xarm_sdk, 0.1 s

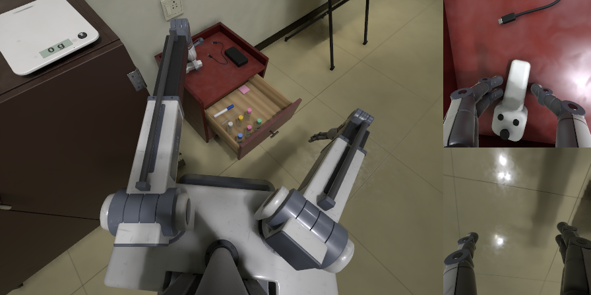R 446 -468 64, 0 1 -100, 55 84 1, 126, tips 0 -75 146, 12 74 147, -12 74 147. L 809 223 185, 28 -3 -96, -77 -60 -21, 46, tips 0 32 145, 12 -31 147, -12 -31 147. Camera 21 5 894, 41 4 -91, 9 -100 0
right.set_servo_cartesian([445.7, -468.2, 63.6, 179.7, -0.3, 146.8])
right.set_gripper_position(850)
right.move_thumb(0.0, -74.9, 145.6)
right.move_index(11.5, 73.6, 146.7)
right.move_middle(-11.5, 73.6, 146.7)
left.set_servo_cartesian([808.9, 223.1, 184.9, -167.9, -11.2, -54.5])
left.set_gripper_position(312)
left.move_thumb(0.0, 32.0, 145.4)
left.move_index(11.5, -31.3, 147.0)
left.move_middle(-11.5, -31.3, 147.0)

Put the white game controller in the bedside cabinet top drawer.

right.set_servo_cartesian([445.9, -468.2, 63.4, 179.7, -0.3, 146.8])
left.set_servo_cartesian([809.3, 222.9, 182.4, -167.7, -11.2, -54.5])
left.set_gripper_position(152)
left.move_thumb(0.0, 20.1, 145.4)
left.move_index(11.5, -18.3, 147.0)
left.move_middle(-11.5, -18.3, 147.0)
